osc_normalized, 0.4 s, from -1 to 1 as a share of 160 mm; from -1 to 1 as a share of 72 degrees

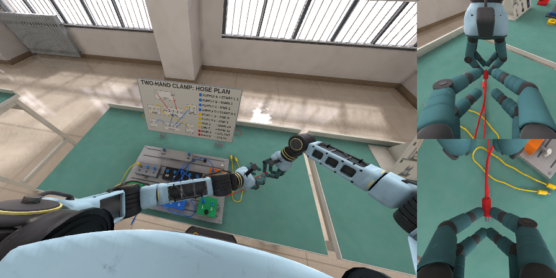R 446 -227 129, -14 21 -97, 82 58 0, 6, tips 19 -11 131, 19 12 131, -19 6 130, -19 -6 130. L 396 -157 185, 49 -71 -50, -82 -57 0, 13, tips 18 15 131, 19 -15 131, -19 -15 131, -19 15 131. Base. Camera 126 12 767, 58 11 -81, 18 -98 0

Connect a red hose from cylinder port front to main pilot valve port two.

[0.000, 0.000, 0.000, 0.000, 0.000, 0.000, 1.00, 0.000, 0.000, 0.000, 0.000, 0.000, 0.000, 0.000, 0.000, 0.000, 0.000, 0.000, 0.000, 0.106, -0.156, -0.104, 0.091, 0.064, 0.008, 0.76, 0.000, 0.000, 0.000, 0.000, 0.000, 0.000, 0.000, 0.000, 0.000, 0.000, 0.000, 0.000, 0.000, 0.000, 0.000]
